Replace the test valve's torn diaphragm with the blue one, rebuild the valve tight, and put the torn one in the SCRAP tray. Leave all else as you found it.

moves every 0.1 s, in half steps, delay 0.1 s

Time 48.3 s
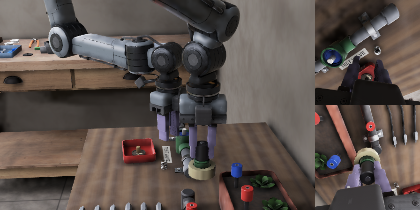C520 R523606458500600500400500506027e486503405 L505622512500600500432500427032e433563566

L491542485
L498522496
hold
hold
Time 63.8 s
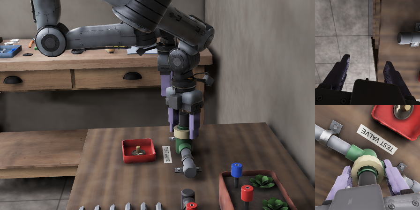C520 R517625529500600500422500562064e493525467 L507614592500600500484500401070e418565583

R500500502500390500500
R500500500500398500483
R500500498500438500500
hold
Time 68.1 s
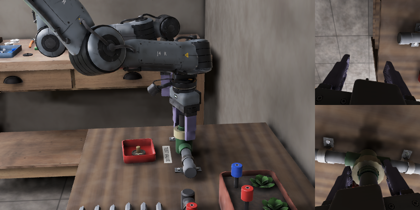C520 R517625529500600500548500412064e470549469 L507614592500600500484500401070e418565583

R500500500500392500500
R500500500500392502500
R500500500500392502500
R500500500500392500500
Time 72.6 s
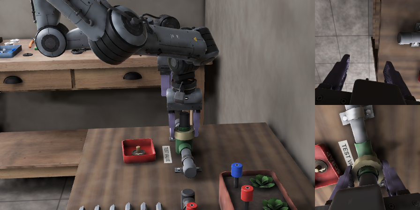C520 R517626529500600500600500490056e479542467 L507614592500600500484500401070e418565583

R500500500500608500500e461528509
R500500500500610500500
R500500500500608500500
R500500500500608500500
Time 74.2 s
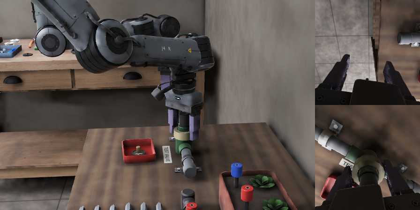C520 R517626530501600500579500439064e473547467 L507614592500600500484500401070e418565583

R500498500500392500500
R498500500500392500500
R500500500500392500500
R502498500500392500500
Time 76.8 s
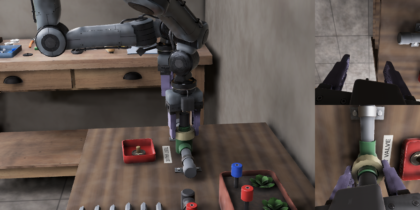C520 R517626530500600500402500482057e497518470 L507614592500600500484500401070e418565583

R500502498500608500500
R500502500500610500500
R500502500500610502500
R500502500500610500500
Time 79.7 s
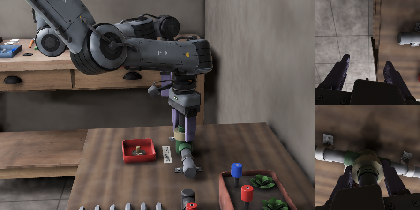C520 R517626529500600500544500410057e470549469 L507614592500600500484500401070e418565583

R502500502e461524509
R500502502500504500500e455524510
Re456522505
Re460520505
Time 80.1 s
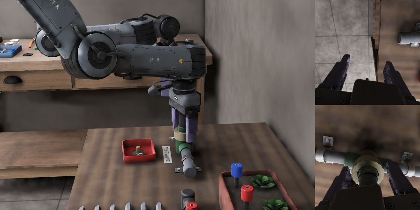C520 R517626529500600500542500409072e463553470 L507614592500600500484500401070e418565583

Re462518505
Re466516503
Re470512502
Re472510502
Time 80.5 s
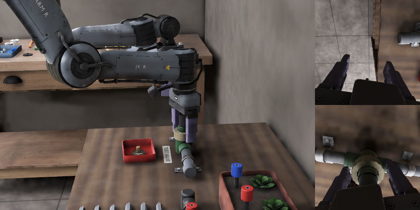C520 R517626529500600500541500409072e455557472 L507614592500600500484500401070e418565583

Re474508502
hold
Re482506503
hold
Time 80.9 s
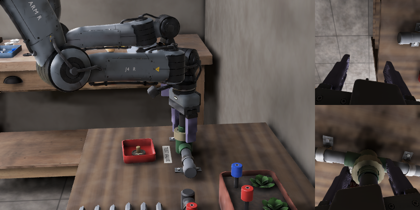C520 R517626530500600500542500409072e450559472 L507614592500600500484500401070e418565583

R498498500500500500518e484504505
R500476498
R498450500
R502428500
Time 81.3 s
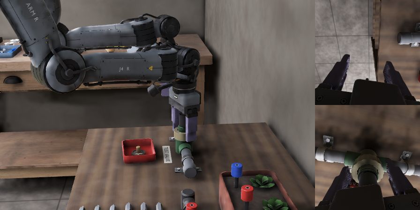C520 R517624529500600500542500409072e446560474 L507614592500600500484500401070e418565583

R500414500
R500424500
R500446500
R500470502
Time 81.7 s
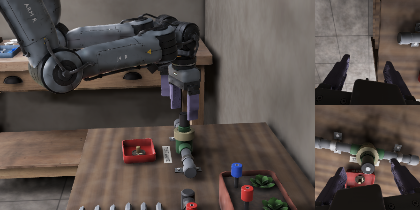C520 R517608529501600500542500409090e445560474 L507614592500600500484500401070e418565583

hold
R500500500
hold
R500500496
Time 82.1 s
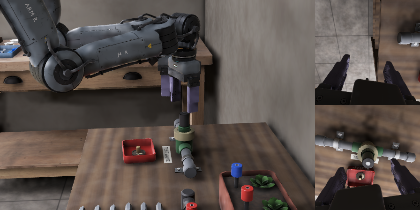C520 R517604530500600500542500409090e446560475 L507614592500600500484500401070e418565583

R492498479500506500500
R481494457500514500500
R469490434500522502500
R463488419500528502500e452518446
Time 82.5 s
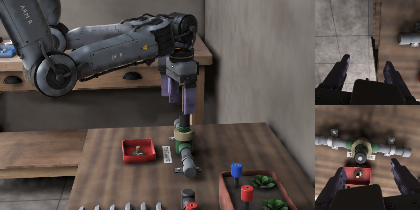C520 R514603523500600500535500406090e442561472 L507614592500600500484500401070e418565583

R461486413500530500500
R461488417500528500500
R469490432500524500500
R478492452498516500500
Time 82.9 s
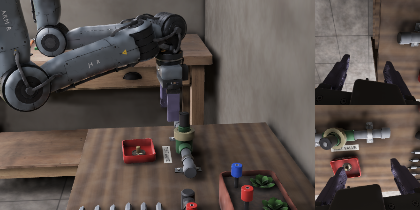C520 R506600505500600501514501401090e431565460 L507614591500600500484500401070e418565583

R490496475498508500500
hold
R500500500
hold
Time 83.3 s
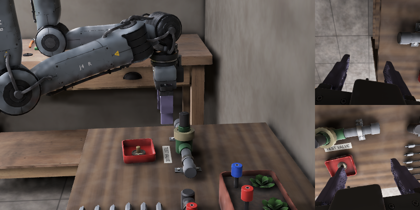C520 R504599500500600500508500400090e427565456 L507614592500600500484500401070e418565583

hold
hold
hold
hold
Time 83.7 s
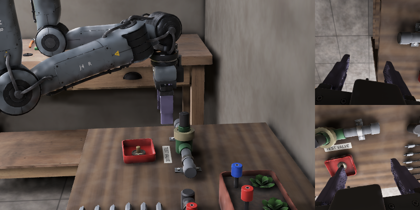C520 R504599500500600500508500400090e427565456 L507614592500600500484500401070e418565583

hold
hold
hold
hold
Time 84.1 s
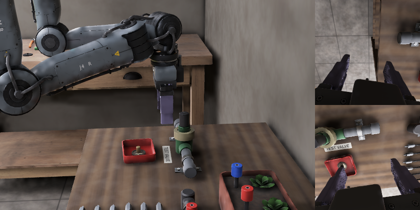C520 R504599500500600500508500400090e427565456 L507614592500600500484500401070e418565583

done
